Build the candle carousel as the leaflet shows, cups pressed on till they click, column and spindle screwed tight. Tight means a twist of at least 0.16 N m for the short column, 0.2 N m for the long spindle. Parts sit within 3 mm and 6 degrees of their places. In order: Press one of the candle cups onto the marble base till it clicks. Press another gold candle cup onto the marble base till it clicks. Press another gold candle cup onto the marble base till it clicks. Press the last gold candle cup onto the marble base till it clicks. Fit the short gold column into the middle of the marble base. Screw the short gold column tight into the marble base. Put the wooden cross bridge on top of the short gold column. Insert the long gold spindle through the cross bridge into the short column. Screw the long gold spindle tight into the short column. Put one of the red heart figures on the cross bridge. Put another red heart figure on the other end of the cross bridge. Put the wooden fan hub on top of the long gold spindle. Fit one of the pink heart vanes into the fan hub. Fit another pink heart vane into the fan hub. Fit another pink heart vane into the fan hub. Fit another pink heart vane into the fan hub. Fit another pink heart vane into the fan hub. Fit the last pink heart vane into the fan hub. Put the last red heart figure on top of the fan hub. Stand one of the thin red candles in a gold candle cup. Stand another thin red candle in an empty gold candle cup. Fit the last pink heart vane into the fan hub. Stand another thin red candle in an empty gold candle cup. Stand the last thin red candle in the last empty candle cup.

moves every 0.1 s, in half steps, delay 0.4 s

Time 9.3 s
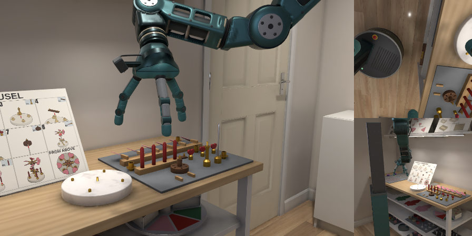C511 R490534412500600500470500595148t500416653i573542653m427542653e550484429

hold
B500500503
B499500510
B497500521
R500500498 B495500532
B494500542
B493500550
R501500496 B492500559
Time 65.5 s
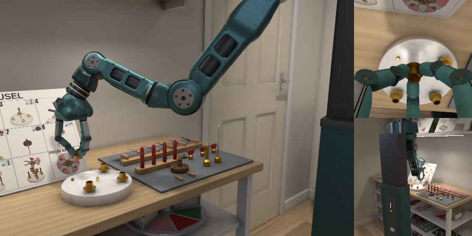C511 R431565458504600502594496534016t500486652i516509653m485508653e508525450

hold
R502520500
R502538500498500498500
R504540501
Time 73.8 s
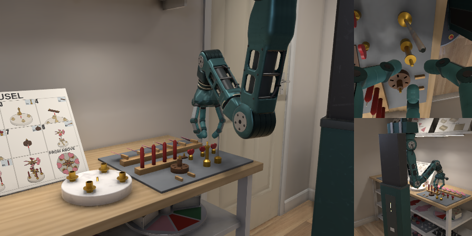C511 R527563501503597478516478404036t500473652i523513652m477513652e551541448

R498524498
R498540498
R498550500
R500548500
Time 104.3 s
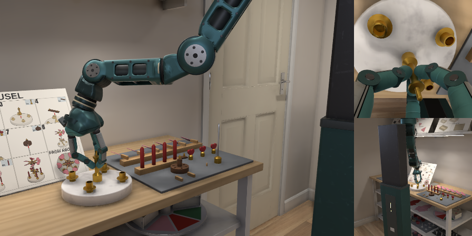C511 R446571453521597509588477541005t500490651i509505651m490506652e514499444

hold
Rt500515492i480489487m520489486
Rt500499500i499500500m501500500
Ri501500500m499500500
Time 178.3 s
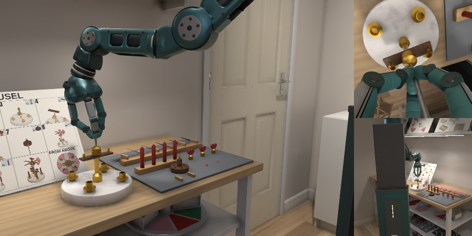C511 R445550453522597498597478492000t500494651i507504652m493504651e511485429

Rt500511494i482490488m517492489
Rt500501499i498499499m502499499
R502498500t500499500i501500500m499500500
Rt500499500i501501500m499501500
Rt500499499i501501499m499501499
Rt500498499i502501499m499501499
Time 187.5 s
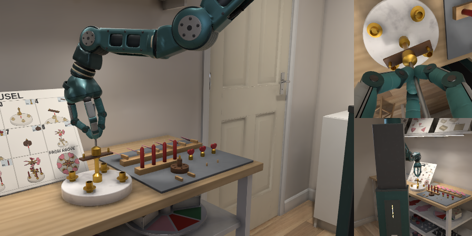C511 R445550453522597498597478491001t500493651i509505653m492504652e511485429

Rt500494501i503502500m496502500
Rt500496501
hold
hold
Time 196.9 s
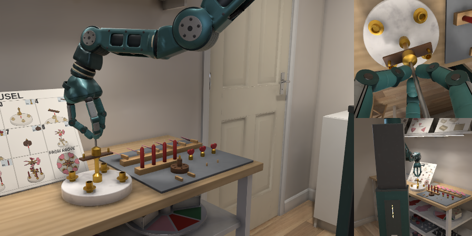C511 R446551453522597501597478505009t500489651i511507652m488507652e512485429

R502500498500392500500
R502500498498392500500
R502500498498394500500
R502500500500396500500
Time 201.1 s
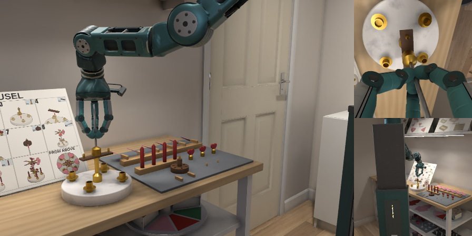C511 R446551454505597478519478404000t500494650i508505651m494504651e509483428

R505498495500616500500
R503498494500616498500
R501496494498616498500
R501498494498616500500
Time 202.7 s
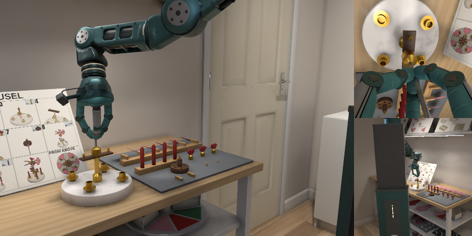C511 R447551452495597522477477595000t500494650i508505651m494504651e505477432

R497498506502614500500i464480466m535482466
R497498506502614500500t500524483i464480466m535482466
R499498506502604502500i464480466m535482466
R499498504500582502500i464480465m535482466
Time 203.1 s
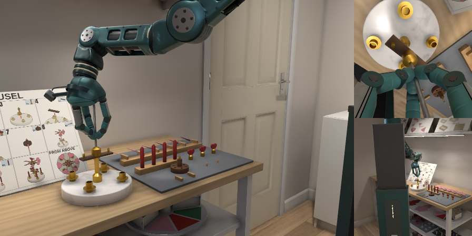C511 R446551452513597518556478580000t500494650i508505651m494504651e509482432

R500498502500554500500i464480465m535482466
R500498502500526500500i464480465m535482466
Ri464480465m535482466
Rt501524483i464480465m536483466
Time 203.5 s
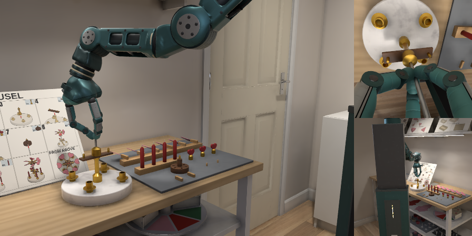C511 R446551453522597505595477523000t500494650i508505651m493504651e511485430

Rt501524483i464481465m536483466
Rt500514492i477488484m522489484
Rt500501499i497499499m502499499
R502498500t500499500i501500500m499500500
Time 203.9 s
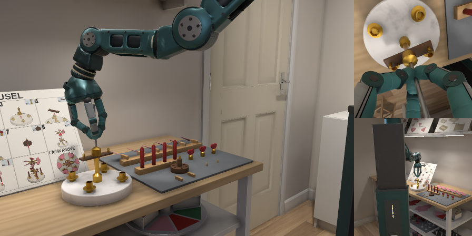C511 R445551453522598497597478491000t500494650i508505651m493504651e511485429

R502498500t500499500i501501500m499500500
Rt500499499i501501499m499500499
Rt500498499i502501499m499501499
Rt500491500i507504500m492504499
Rt500484502i512507501m486508500
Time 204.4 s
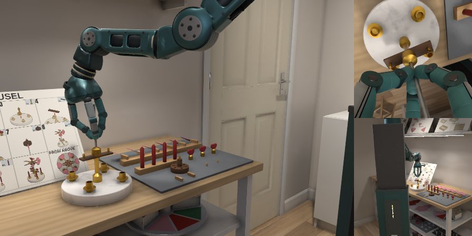C511 R445551453522598498597478491002t500492651i510506652m491505652e512485429

Rt500485502
Ri507504501
hold
hold
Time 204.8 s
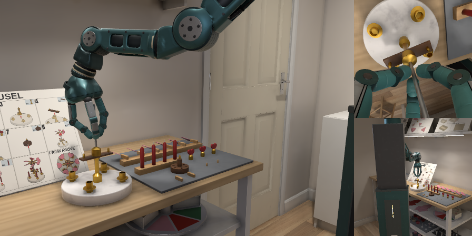C511 R446551453522598498597478491014t500486651i514508651m487507651e512485429

Rt500499500
hold
R500500500500490498500
R498502498501468496500
R499502496501442496500
R501502496503414494500
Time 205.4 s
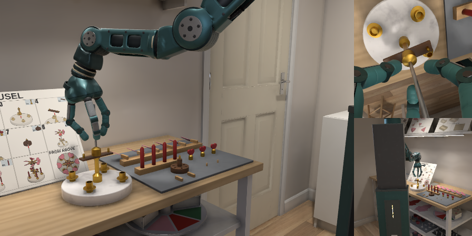C511 R446551453522598498597478491037t500473652i523513653m476514652e512485429

R501504496503396492500
R501504494503388492500
R503502494505388495500
R505502495507388495500
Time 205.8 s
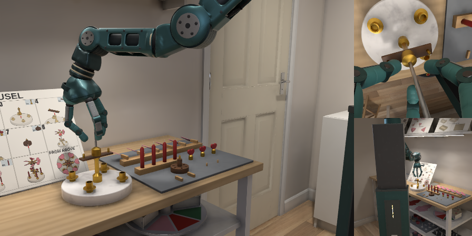C511 R446551453524597503596476512037t500473652i523513653m476514652e510484430

R504504497508390497500
R506504499508388499500
R508504499508388499500
R506504499510388501500
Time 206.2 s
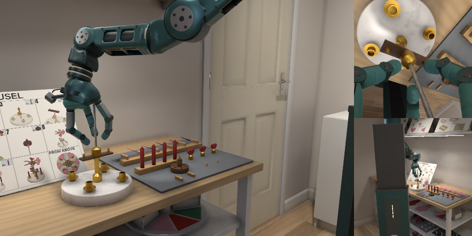C511 R446552452518595524558470576037t500473652i523513653m476514652e507481430

R508504501510388503500
R508504503507390505500
R507504505505400505500
R503504504506420503500
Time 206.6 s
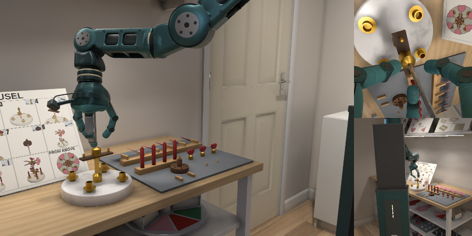C511 R447552452494593536486464592037t500473652i523513653m476514652e510485427

R502508502504446503500
R500518500502474502500
R500528500
R498530500
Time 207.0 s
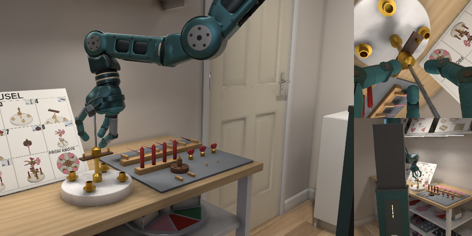C511 R447553452465591524427458554037t500473652i523513653m476514652e517491426

R498528500
R500522500
R502514500
R500506500
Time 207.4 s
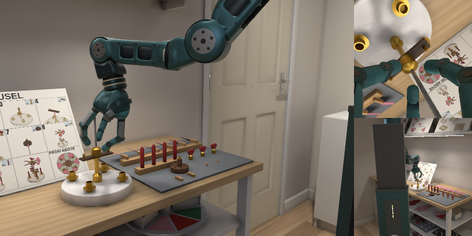C511 R448557452459590516417456533037t500473652i523513653m476514652e518492426

hold
hold
hold
Rt500505500i495497500m503498500
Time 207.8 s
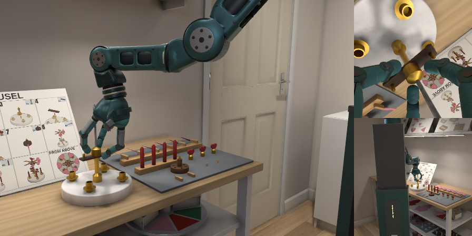C511 R447561453459590516417456534037t500473652i523513653m476514652e517491426

hold
Rt500505500i495497500m503498501
Rt500505500i495497500m503498500
Rt500505500i499500500m504498500
Rt500505500m505497500
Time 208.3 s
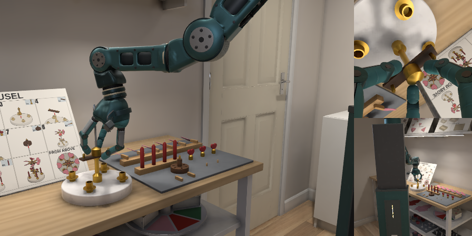C511 R447562453459590516417456534033t500475652i521512653m478513652e517491426

Rt500501500i498499499m501500500
Rt500507496i487493494m509495495
Rt500514493i479488489m517490490
Rt500515492i478487487m519490489
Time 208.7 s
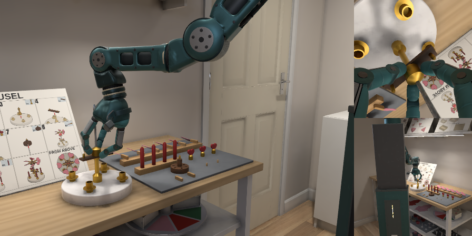C511 R447562452459590516417456534025t500481653i518510653m481511652e517491426

R500498500500508500500
R500498498500522500500m519490489
R499498496500538500500i478487487m519489489
R499498496500556500500t500514493i477487486
R497498496500568500500m520489488
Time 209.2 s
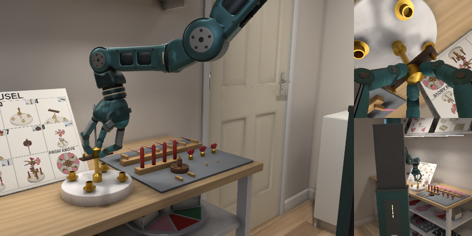C511 R447562452459590516417456534021t500483651i517510653m483510652e517491427

R495498495500574500500t500515493i476486486m521489488
R497498496500568500500t500516492i475486484m522488487
R496498497500552500500i475486484m523488486
R498498498500534500500i474485483
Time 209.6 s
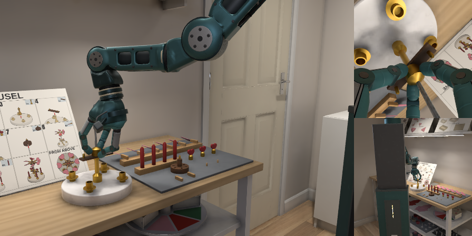C511 R447562452465590526428456554020t500484651i517510653m483510652e516491426

R500498498500516502500t500518490i472484482m525487484
Rm525487484
Rm525487484
R500498498502500500500m525487484
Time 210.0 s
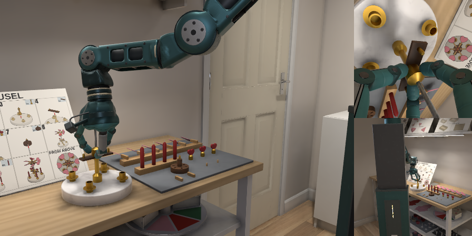C511 R447562452480590538457457579020t500484651i517510652m483510652e512487425

Rm525487484
Rm525487484
Rt500510495i484491491m515493492
Rt500501500i498499500m502499500
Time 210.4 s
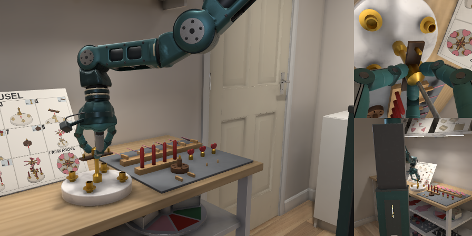C511 R447562452484590540466457584020t500484651i517510652m483510652e512487425

Rt500499500i501500500m499500500
Rt500499500i501501500m499501500
R500500500t500498499i501501499m499501499
Rt500498499i501501499m499501499
Rt500493500i505503499m495503499
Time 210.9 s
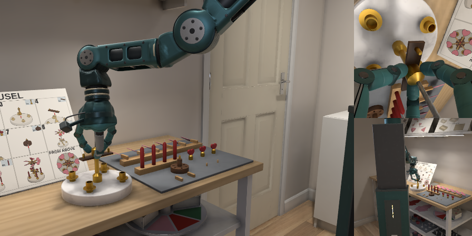C511 R447562452483590540466456583022t500483652i518510653m482510653e512487425

Rt500493501m495503500
Ri503502500m497502500
Rt500497501m499500501
hold
hold
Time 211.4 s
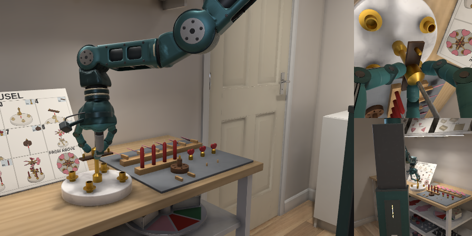C511 R447562452483590541466456583029t500479651i520512652m479512652e512487425

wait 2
R502498500500490500500
R504500501500470500500
R503500504500444500500
R505500507500416500500
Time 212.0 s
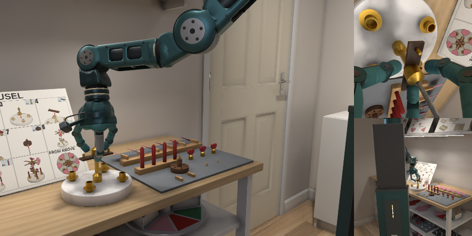C511 R447562452483590541466456583038t500473652i523513652m476514653e512487425

R505500507500408500500
R507502505500424500500
R502500502500450500500
R502500500500476500500
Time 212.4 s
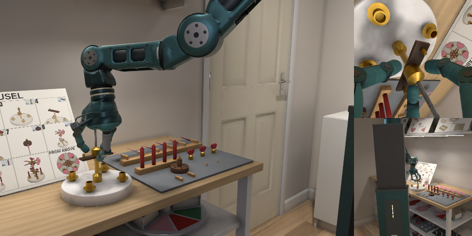C511 R447561452472590534444456570038t500473652i523514652m476514653e514489425

hold
R500500500
hold
Rt500504500i496498500m505497500
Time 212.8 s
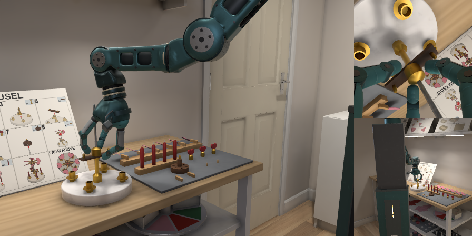C511 R448562453460590517418456536038t500473652i523514652m476514653e517491426

hold
Rt500505500i496498500m505497500
Rt500504500i496498500m505497500
Rt500504500i496498500m505497500
Rt500504500i500500501m501499499
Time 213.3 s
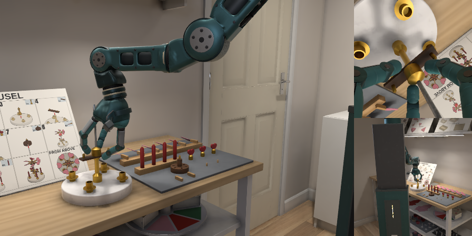C511 R448562453459590517417456535036t500474652i523513652m477513653e517491427

Rt500504500i501500500m500500499
Rt500502500
Rt500506497i488493495m512493495
Rt500513493i479488489m522487488
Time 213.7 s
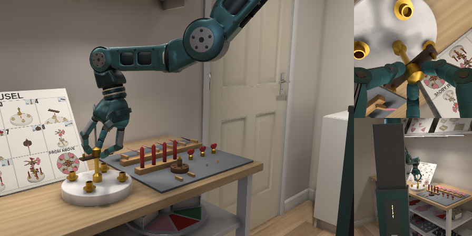C511 R447562453459590517418456536025t500480652i519511653m482510653e517491427

Rt500520488i472484482m529484481
Rt500514493i479488488m522488487
R498498498500506500500t500511494i480489489m520489489
R498498498500520500500t500511495
R497498496502538500500
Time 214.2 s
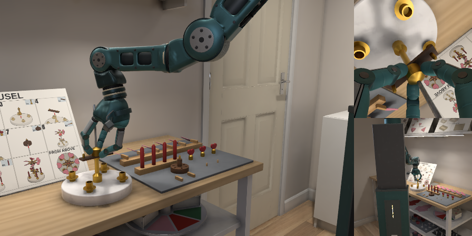C511 R448562453459590517417456536022t500483652i518511653m483510652e517491427

R497498496502556500500t500514494i478488487m522488487
R495498493500570500500t500516492i475486485m525486484
R493498495500574502500t500518491i473485483m527485482
R493498495500568502500
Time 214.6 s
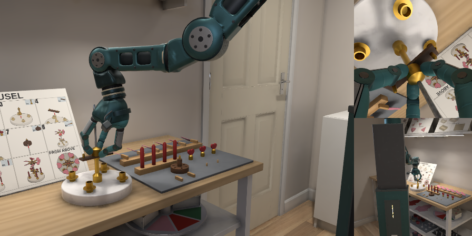C511 R447562453461590518419457538020t500484651i518510652m484509652e517491426

R494498497500552502500
R494498499500534502500
R496498499500516502500
R498496500500506502500
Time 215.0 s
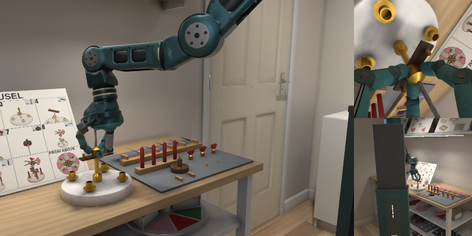C511 R447562452474590535446456572019t500484651i517510652m484509652e514489425

hold
hold
Rt500509496i484491492m516491492
Rt500501500i498499500m502499500
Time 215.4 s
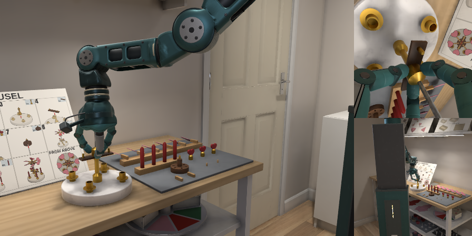C511 R447562452484590541466457584019t500485651i517510652m484509652e511487425

Rt500499500i501500500m499500500
Rt500499499i501501499m499500499
R498500502t500499499i501501499m499500499
Rt500498500i502501500m499501499
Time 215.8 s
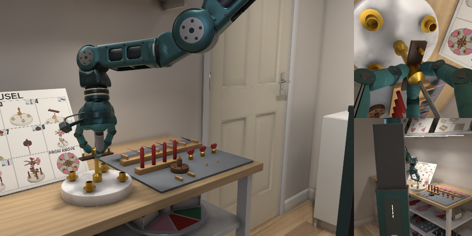C511 R447562452485590540467457584020t500484651i518510653m484509653e512487425

Rt500494500i504502500m496502499
Rt500492501i503502500m495503499
Ri501501500
Rt500498501m499501500
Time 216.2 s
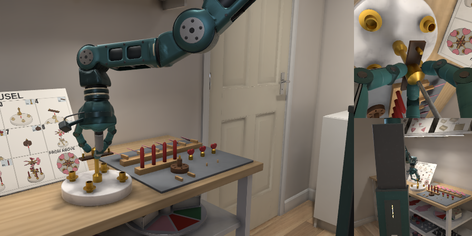C511 R447562452484590541468457584025t500482651i520511652m481511653e512487425

hold
hold
hold
R502500500500480500500t500498500i501501500m499500500
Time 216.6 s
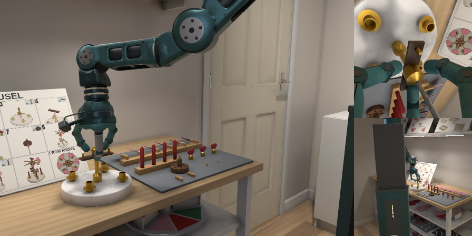C511 R446562452484590541468456584036t500474652i522513653m477513652e511487425

R504500503500454500500
R505500505500428500500t500499500
R507500505500412500500
R505500505500420500500
R503500504500440500500
R500500502502468500500
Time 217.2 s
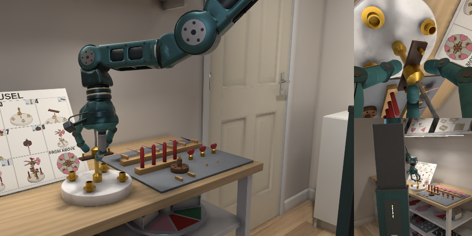C511 R447562452478590538455456578037t500473653i523513653m477513652e513488425

hold
R500500498500498500500
hold
hold
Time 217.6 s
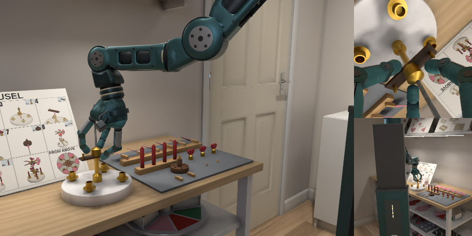C511 R447561453461590520421456543037t500473653i523514653m477513652e517491426

Rt500503500i497498500m502499500
Rt500505500i495497500m504498500
Rt500505500
Rt500505500i495497500m504498500
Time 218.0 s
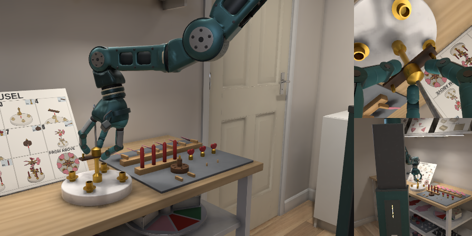C511 R447562452460590519419456539037t500473653i523514653m477513652e517491426

Rt500505500i495497500m504498500
Rt500505500i499500500m504498500
Rt500505498i493496497m506497498
Rt500516491i478487486m520488488
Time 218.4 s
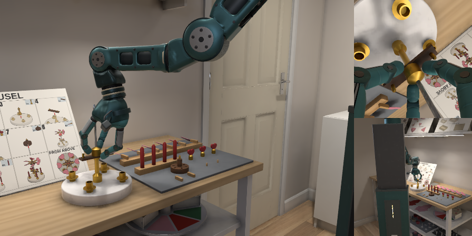C511 R447562453460590519419456539031t500477653i520512653m479512652e517491426

Rt500521487i471483480m527485482
Rt500520489i472484481
R500496500500502500500t500518490
R498496500500516500500
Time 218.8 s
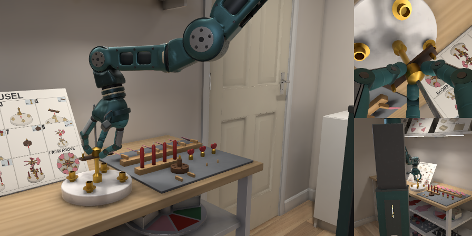C511 R447562452460590519419456539023t500482653i518510653m482510653e517491426

R498496498502532500500t500519490i471484480m526485482
R496496497502550502500t500522488i469482477m529484479
R494496497502566502500t500524486i466481474m533482475
R494496497500574502500t500525485i466481473m535480472
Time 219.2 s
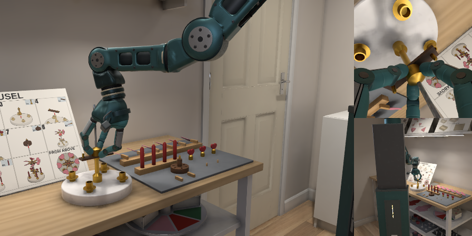C511 R447562452461590519419457540019t500484651i517510652m484510652e517491426

R496496499500574502500m537480470
R498496502500560502500t500523486i468482474m536480471
R500496502500546502500
R504496503500528502500i469483475m537479470
